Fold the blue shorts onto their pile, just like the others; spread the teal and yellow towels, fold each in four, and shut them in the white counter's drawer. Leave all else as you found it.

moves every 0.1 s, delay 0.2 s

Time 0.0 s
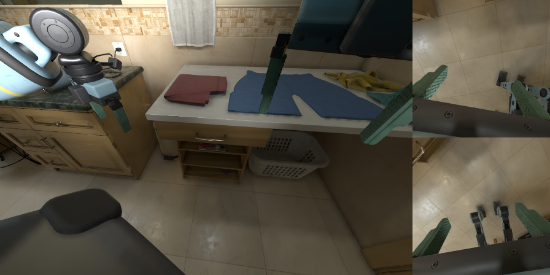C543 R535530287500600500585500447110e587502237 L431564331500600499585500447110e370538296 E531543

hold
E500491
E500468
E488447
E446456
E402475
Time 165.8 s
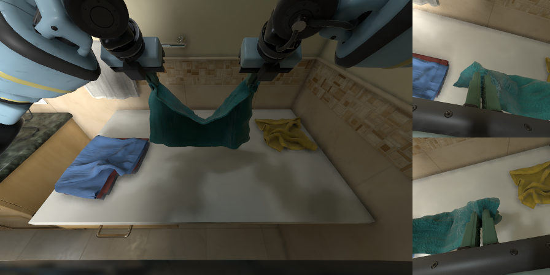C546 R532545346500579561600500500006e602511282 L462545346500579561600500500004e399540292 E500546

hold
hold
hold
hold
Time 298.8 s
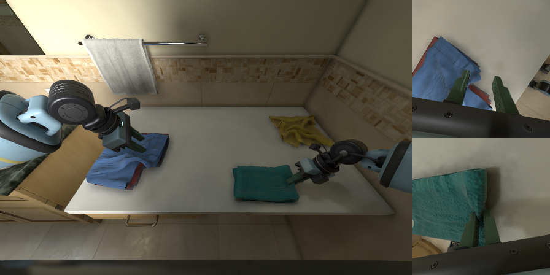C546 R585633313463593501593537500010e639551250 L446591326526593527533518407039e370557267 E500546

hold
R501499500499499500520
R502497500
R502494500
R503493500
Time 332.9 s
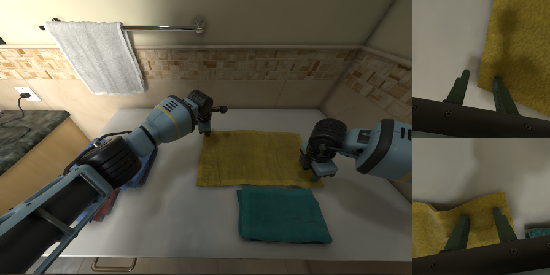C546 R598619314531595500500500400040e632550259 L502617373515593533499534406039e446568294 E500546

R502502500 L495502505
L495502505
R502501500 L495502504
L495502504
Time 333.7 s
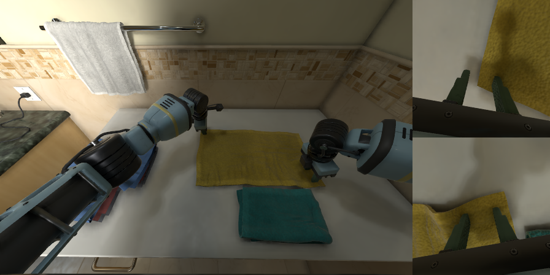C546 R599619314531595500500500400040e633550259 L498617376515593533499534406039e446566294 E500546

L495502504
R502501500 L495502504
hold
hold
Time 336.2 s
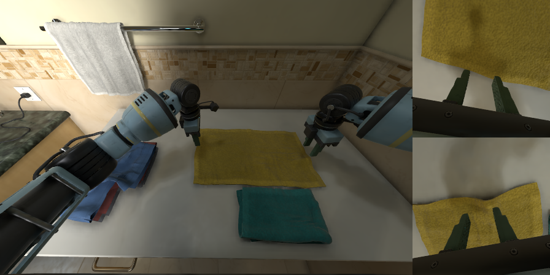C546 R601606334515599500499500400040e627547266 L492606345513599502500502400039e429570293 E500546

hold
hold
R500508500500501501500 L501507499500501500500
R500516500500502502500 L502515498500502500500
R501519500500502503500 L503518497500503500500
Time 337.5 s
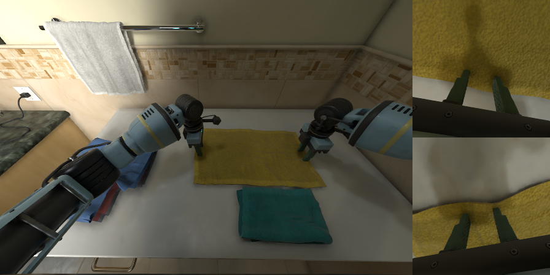C546 R601618335509600500494500400040e627550266 L494617342514599499494500400039e430576291 E500546

R500501500 L500501500
R500503500 L500502500
R500503500 L500503500
R500503500 L500503500
R500503500 L500503500
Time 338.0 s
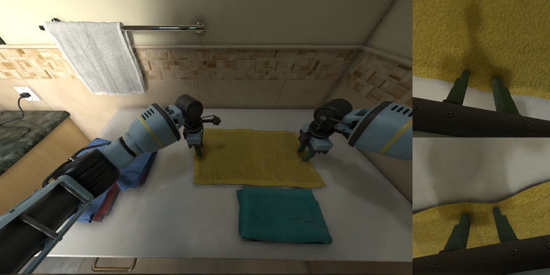C546 R601619335509600500494500400040e627551266 L494618342514599499494500400039e430576291 E500546

R500503500 L500503500
R499503500 L500503500
R499503500
R500503500 L500503500
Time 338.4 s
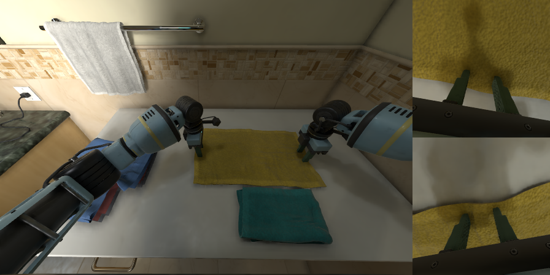C546 R601620335509600500494500400040e627551267 L494619342514599499494500400039e430577291 E500546

hold
R500503500
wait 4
R500504500500500500493 L500503500500500501493
R500503500
L500502500500500500490
hold
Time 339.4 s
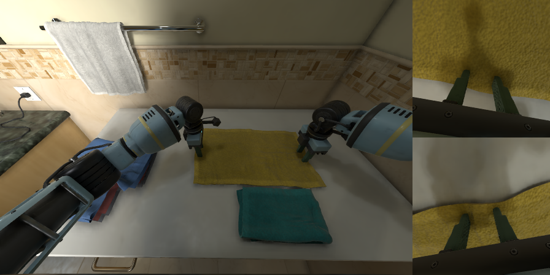C546 R601620336509600500494501400033e627551267 L494619342514599499494500400032e430577291 E500546

R500503500500500500494 L499503500500500500504
hold
hold
L500503501499500500500
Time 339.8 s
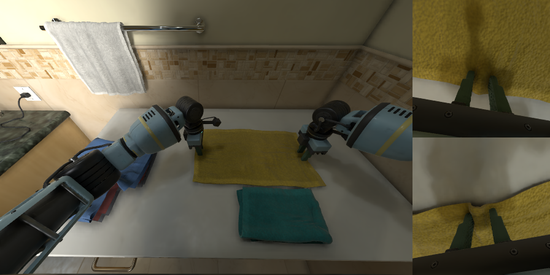C546 R601620336509600500494501400027e627551267 L494619342514599500494501400028e430577291 E500546

R501503499500500500494 L500503501499500500492
hold
hold
R500504500
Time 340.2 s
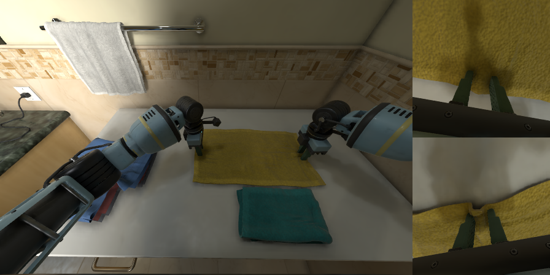C546 R601620336509600500494501400022e627551266 L494619342514599499494500400021e430577291 E500546

R500504500499500500494 L500502500500500500495
R501503500 L500503500
hold
hold
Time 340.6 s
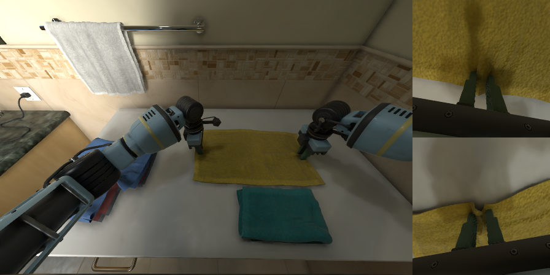C546 R601620336509600500494500400016e627551267 L494619342514599499494500400016e430577291 E500546

R501504500500500500494 L500503500500500500494
hold
R501503499
hold
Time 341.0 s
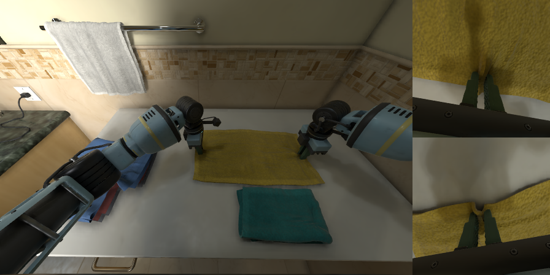C546 R601620336508600500494501400011e627551267 L494619342514599500493500400010e430577291 E500546

R501504499500500500496 L500502500499500500496
R500504499499500500504
R500503499 L500503500500500500500
hold
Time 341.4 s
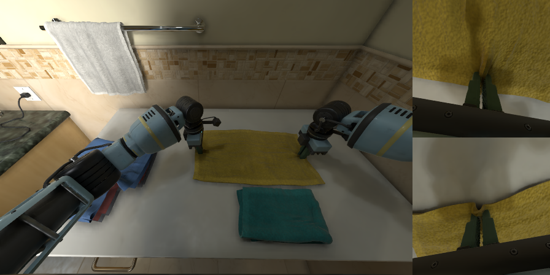C546 R601620336508600500494501400007e627551266 L494619342514599499493500400006e430577291 E500546

R501504499500500500490
L500503500500500500490
hold
R500503499
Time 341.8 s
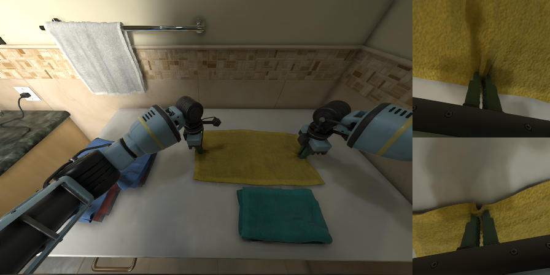C546 R601620336508600500494501400005e627551266 L494619342514599500493501400004e430577291 E500546

hold
hold
R500504500
hold
hold
hold
R501503499
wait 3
R500497500500501499500 L500497501
R500490500 L500489501
R501480501501500499500 L500480501501500500500
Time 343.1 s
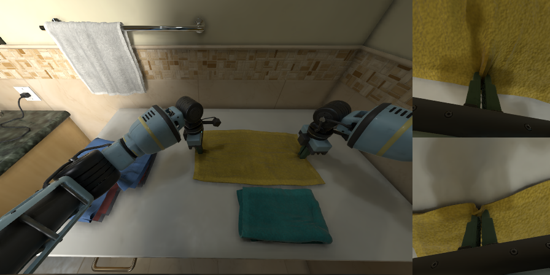C546 R601619335509600500494501400005e627551266 L494618342514599500493500400004e430577291 E500546

R501473501501500499500 L500473500
R500470501501500498500 L499470500502500500500
R500471501501500498500 L499470501
R500470502503500499500 L499470502502499500500
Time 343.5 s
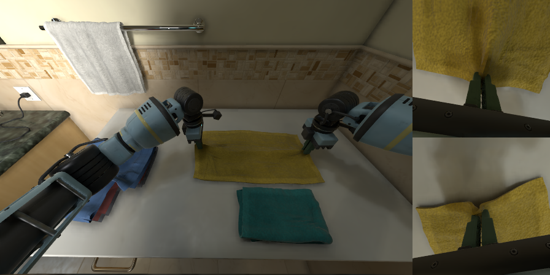C546 R601609336511599501494502400005e628547266 L494608342514599502493503400004e429572293 E500546

R499469504504500499500 L499470503504499500500
R497469505504499499500 L497469504505499500500
R494470507505499499500e498486502 L495470506504499500500
R493472509505499499500 L493472507504499500500e492479504
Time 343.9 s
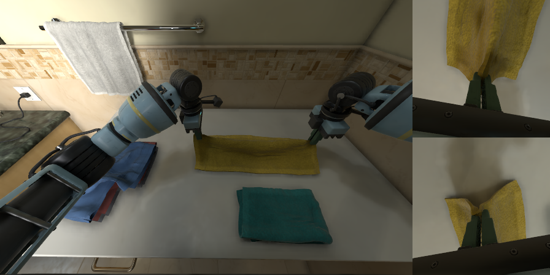C546 R600595337512599506494507400005e628543265 L493594343514599507495508400004e429567294 E500546

R493476509505499499500 L492475507505499500500e489478504
R491481510504499499500 L489480508504499500500e487484501
R487482513504499499500 L487481510504499499500
R483485515503499498500 L483485513504499500500
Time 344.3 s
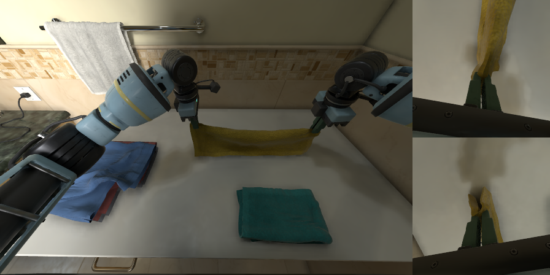C546 R597585341513598514496514401004e627539267 L489584346514598513496514401004e425558296 E500546

R480485518504500498500 L479486515504499500500
R477487519504499499500 L476487515504499500500
R475490520504499499500 L475489516504499500500
R475493520504499499500 L475492516504499500500
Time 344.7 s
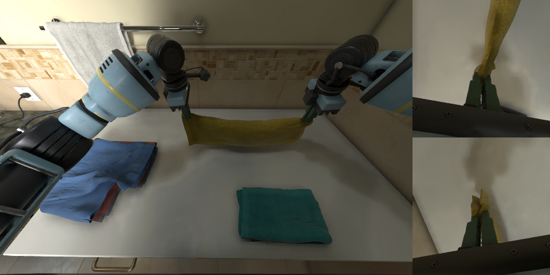C546 R588578349515597518497519402004e620536274 L481577352514597519497520402004e420555295 E500546

R476496519504499499500 L475496516503499500500
R478501518503499499500 L477502515503499500500
R479506517502500499500 L479506514
R483509514502500500500 L483509511502500500500
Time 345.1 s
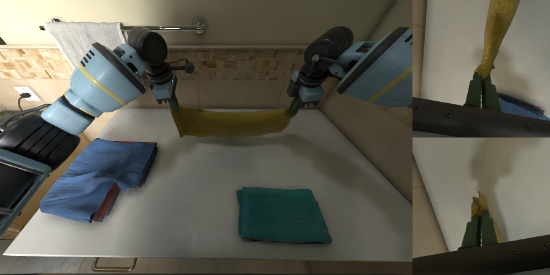C546 R578577357516596523499524403004e611535281 L470576359514596524499524403004e415553294 E500546

R488509510 L488508508
L494505503
R499501501 L498501501
hold
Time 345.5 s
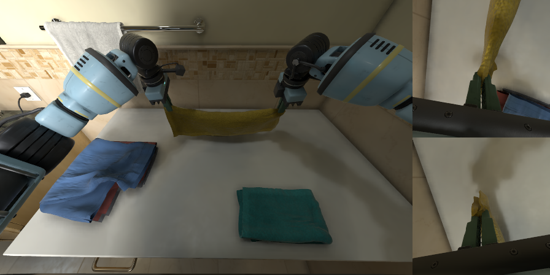C546 R572580362516596525499525403004e606536285 L465579363514596525499525403004e412555293 E500546

hold
hold
hold
hold
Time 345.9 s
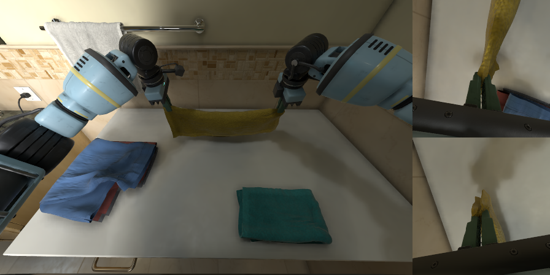C546 R572580362516595525499525403004e606537285 L464579363514596525499526403004e412555293 E500546

hold
hold
hold
hold
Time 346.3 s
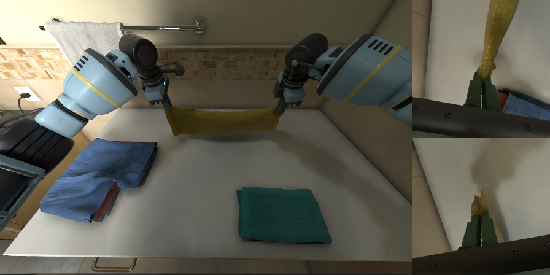C546 R572580362516595525499525403004e606537285 L464579363514596525499526403004e412555293 E500546

hold
hold
hold
hold
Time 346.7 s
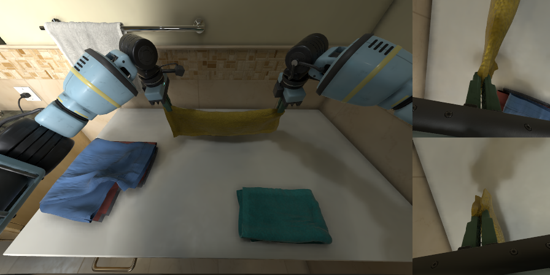C546 R572580362516595525499525403004e606537285 L464579363514596525499526403004e412555294 E500546

hold
hold
hold
hold
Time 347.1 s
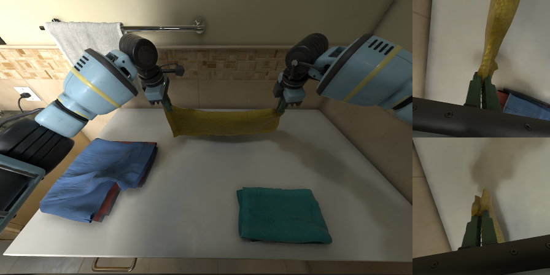C546 R572580362516595525499525403004e606537285 L464579363514596525499526403004e412555294 E500546

hold
hold
hold
hold
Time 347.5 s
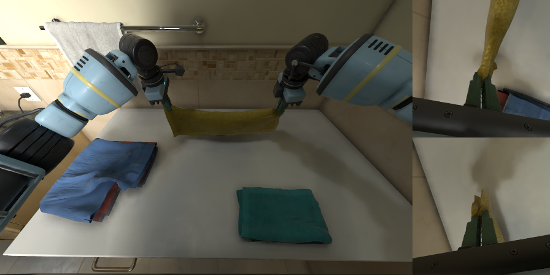C546 R572580362516595525499525403004e606537285 L464579363514596525499526403004e412555294 E500546

hold
hold
hold
hold
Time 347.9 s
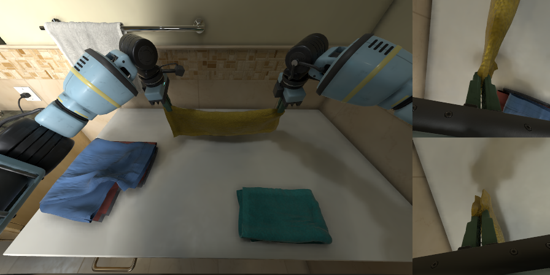C546 R572580362516595525499525403004e606537285 L464579363514596525499526403004e412555293 E500546

hold
hold
hold
hold
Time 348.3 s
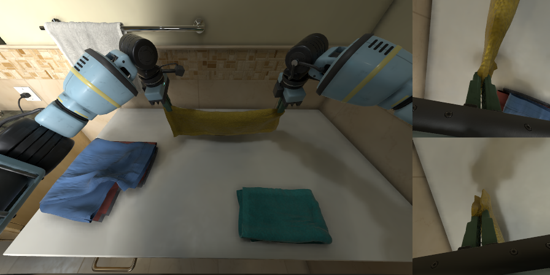C546 R572580362516595525499525403004e606537285 L464579363514596525499526403004e412555293 E500546

hold
hold
hold
R500503498501500500500 L500504497
R499507494502500500500 L499508494501500500500
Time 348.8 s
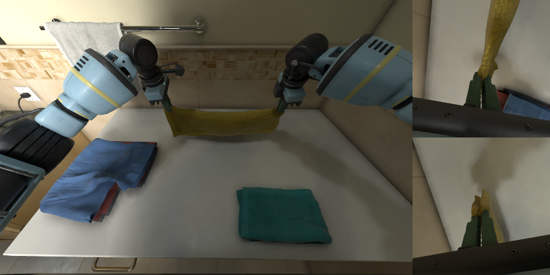C546 R572580362516595525499525403004e606537285 L464579363514596525499526403004e412555293 E500546

R500510490502500500500 L498511490502500500500
R500511486502499500500 L499511486503499500500
R500510483502500500500e515501489 L499511482
R500509481502500500500 L500509480502500500500
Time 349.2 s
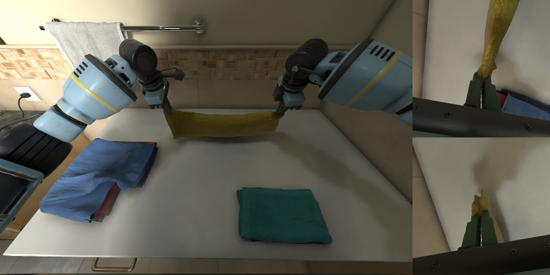C546 R572583359516595527499528404004e610539282 L464582359514595527499528404004e408559291 E500546

R500508480502500500500 L500507480502500500500
R500509479502500500500 L499509480502500500500
R500508479503500500500 L500508480502500500500
R500508480 L500508481502500500500
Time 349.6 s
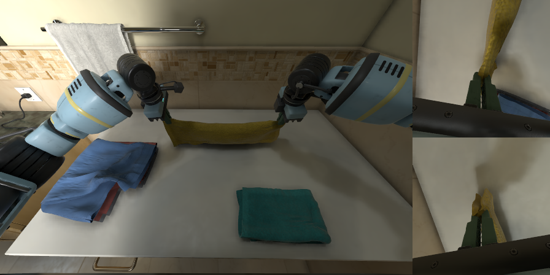C546 R572588350516594530499531405004e617540277 L464587351514594530500531405004e401565287 E500546

R500508481502500500500 L500508481503500500500
R500508482503500500500 L500508482
R500507484 L499507485502500500500
R500505489501500500500 L500505489
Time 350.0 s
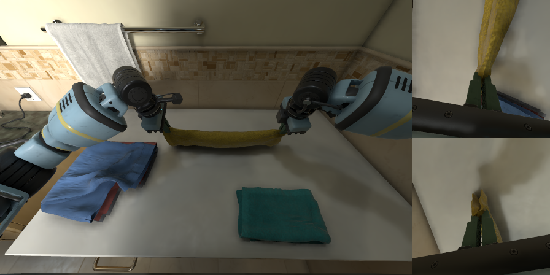C546 R572592342516593534499534406004e622542272 L464591342514593534500534406004e397569284 E500546

R500503495 L500503494
hold
R500500500
hold
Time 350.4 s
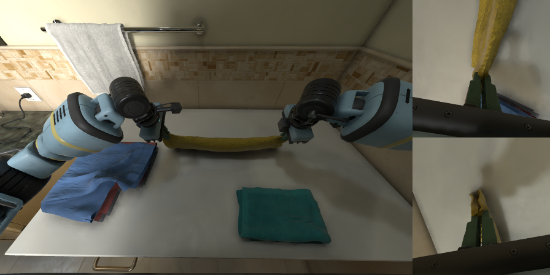C546 R572594338516592535499536407004e624543271 L464593338514593535500535406004e395570282 E500546

hold
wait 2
R500503496501500500500 L500502497502500500500
R500506492502500500500 L500506492e493502496
R500509487503500500500 L500510487503500500500
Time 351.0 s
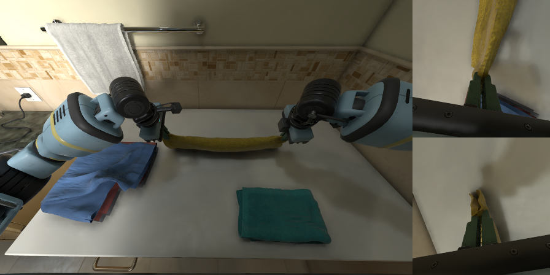C546 R572594337516592535499536407004e624543270 L464593338514592536500536407004e395570282 E500546

R500512484504500500500 L499512485503501500500
R500514483504500500500 L499513484504501500500
R500515484503500500500e509503490 L499514484504500500500
R500514485503500500500 L500515485504500500500
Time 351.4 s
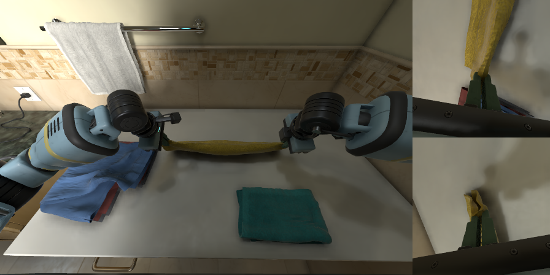C546 R572598330516590540499541409004e627546266 L464597331514590540499541409004e390573278 E500546

R500514485503500500500 L500515485503500500500
R500515485504500500500 L500515485504500500500
R500517485504500500500 L500516486504500500500
R500517486504500500500 L500517487504500500500
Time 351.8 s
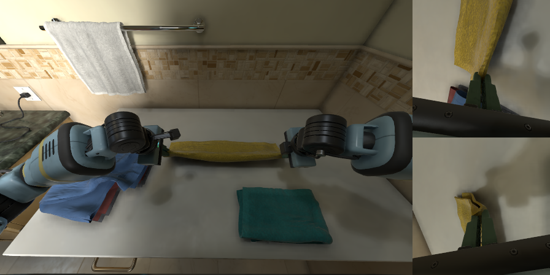C546 R572604323516588545499545411004e630548262 L464604324514588545499546411004e387577273 E500546

R500517487505500500500 L500517487504500500500
R500517487504500500500 L499517487504500500500
R500516487503500500500 L499517487504500500500
R500513490503500500500 L500514490503500500500
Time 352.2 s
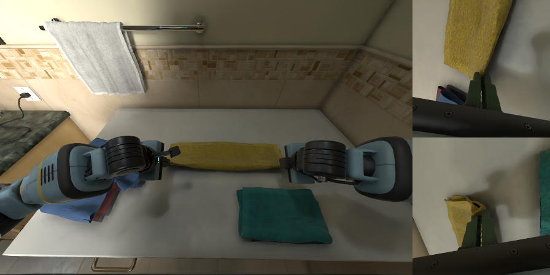C546 R572612317516585550500551414004e632552259 L463611319514585550499551414004e384581268 E500546

R500510493 L501510493502500500500
R500506496 L500505496
hold
L500500500
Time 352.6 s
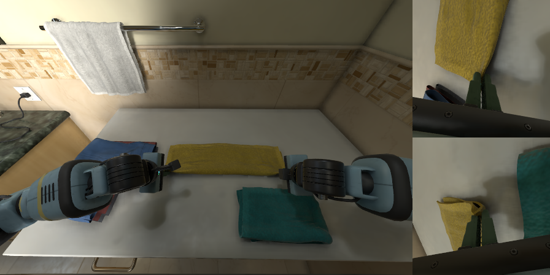C546 R572617314516584552500553415004e633554258 L464616315515584553499553415004e383584265 E500546

hold
R500499500500500500513 L500500500500500500513
R500498499 L500498499
R500497498500500500518 L500497497500500500519
R500496497 L500496497
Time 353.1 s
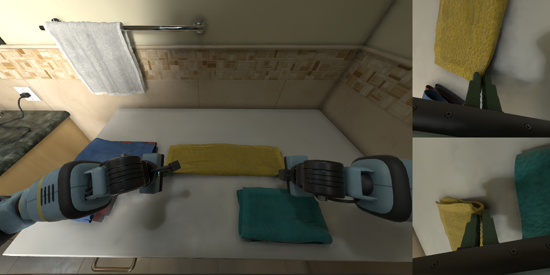C546 R572616314516584552500553415017e633554257 L464616315515584553499553415017e383584265 E500546

R500495496 L500495497
R500495496 L500495497
R500496497 L500495497
R500496497 L500495497
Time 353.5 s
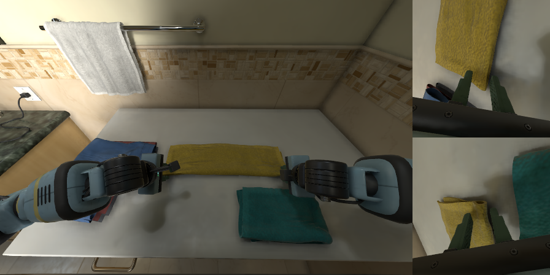C546 R572614313516584552500553415031e634554257 L464614314515584553499553415030e383583265 E500546

R500495497 L500495497
R500495497 L500496497
R500496497 L500496497
hold
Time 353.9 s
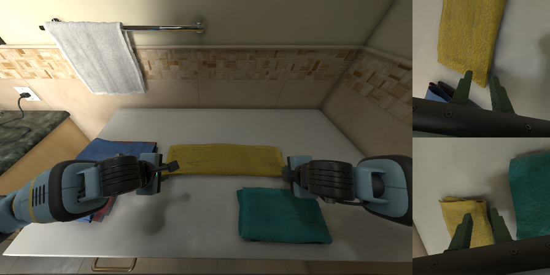C546 R572612311516584552500553415031e634553256 L463612312515584553499553415030e383583266 E500546

R500499500
hold
hold
R498492501499497500524 L499492500499500501519
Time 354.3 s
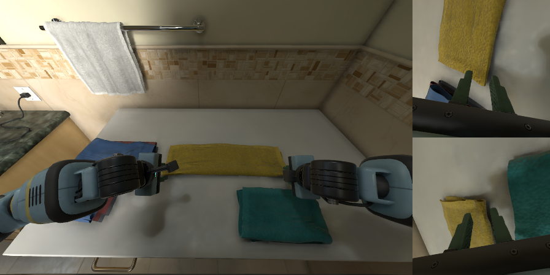C546 R572612311516584552500553415031e634553256 L463611312515584553499553415030e383582266 E500546

R496483503497494500500e501487500 L498482501498499501500e502488509
R493474505494490500500 L496473501497499502500
R490470506492487500500 L494469501496499503500
R488476507492485499500 L493472501496498502500
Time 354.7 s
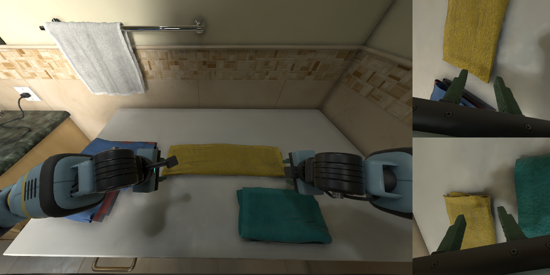C546 R570605312512586549507549413055e634549256 L462604312513585551499551414049e383578269 E500546

R488486507493484499500 L492479501497498502500
R486495508494484499500 L492486500
R484499509494484498500 L492489500
R482500509494484497500 L492491500
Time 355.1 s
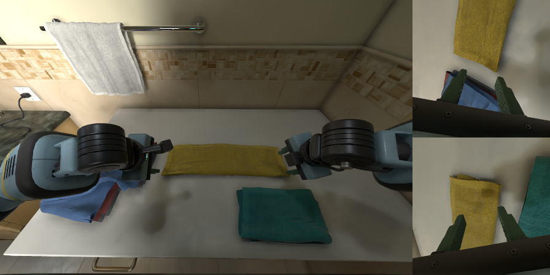C546 R564598315502591541528539412055e632545259 L459594312509588547499547412049e384573272 E500546

R480500509495484497500 L491492500
R479501509495484498500 L491493499
R478501509495484498500e484495519 L491493499
R477500509495484497500 L490494499
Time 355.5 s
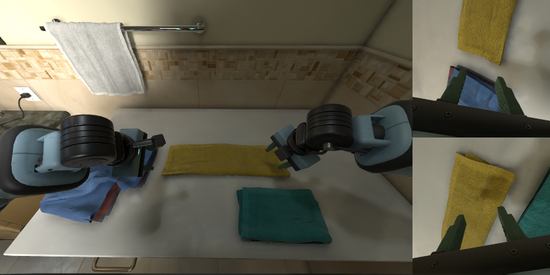C546 R556598319497595533551530419055e627544267 L455591312509588547499547412049e381571271 E500546

R476500509495483497500 L489495499
R475501509495484498500 L488496499
R475501509495484498500 L489496499
R476500508495484497500 L488496498
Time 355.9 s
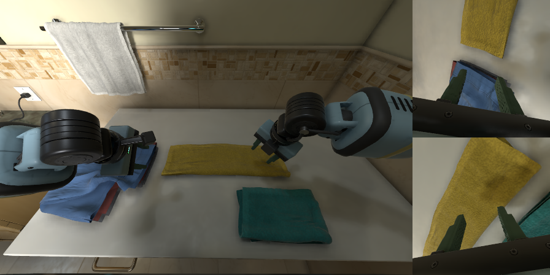C546 R545598323493597524571521432055e618542276 L451588312509588547499547412049e377568268 E500546

R477500508494484497500 L488496498
R478500507495484498500 L487496499
R479501507495484498500 L487496499
R480501506495484497500 L486496498
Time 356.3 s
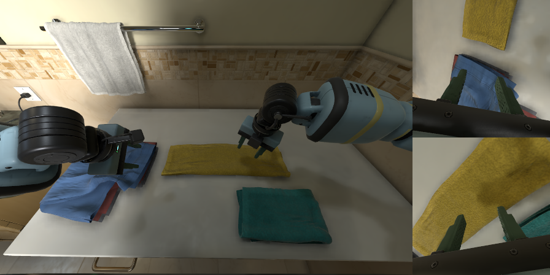C546 R535598327493599513586513451055e608542284 L445587311509588547499547412049e372566263 E500546

R481501505495483497500 L485496498
R483501504495484498500e478498511 L485496498
R485503504496486498500e480498509 L485496499
R487510504498488497500 L483496499
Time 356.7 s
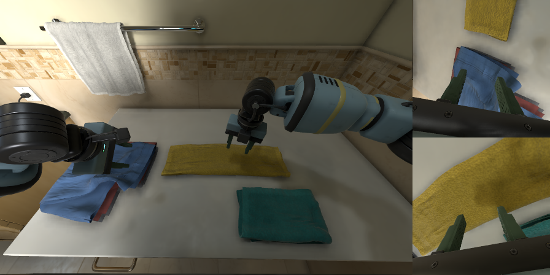C546 R527599329494600504596507473055e597542290 L439585310509588547499547412049e368564257 E500546

R488519504499490497500 L481495499
R490530503500491498500 L479496498
R491535503500491498500 L479496498
R493531502500493498500 L483497498
